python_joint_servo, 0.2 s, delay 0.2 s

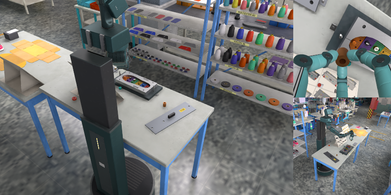R joints -35 45 76 30 -94 139, 503 360 204, -1 0 -100, -8 -100 0, 18, tips 0 -17 152, 16 9 152, -15 9 152. Torso joints 757. Base. Camera -851 -827 1204, 65 44 -62, 56 -83 -1
arm.servo_j([-0.605, 0.794, 1.332, 0.523, -1.635, 2.427])
arm.gripper.move(0.018)
arm.move_thumb(0.000, -0.017, 0.152)
arm.move_index(0.016, 0.009, 0.152)
arm.move_middle(-0.015, 0.009, 0.152)
torso.move(0.757)
base.move(0.000, 0.000, 0.000)

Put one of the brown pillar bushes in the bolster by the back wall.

arm.servo_j([-0.607, 0.715, 1.220, 0.525, -1.473, 2.314])
arm.gripper.move(0.003)
arm.move_thumb(0.000, -0.004, 0.147)
arm.move_index(0.000, 0.000, 0.143)
arm.move_middle(0.001, -0.001, 0.143)
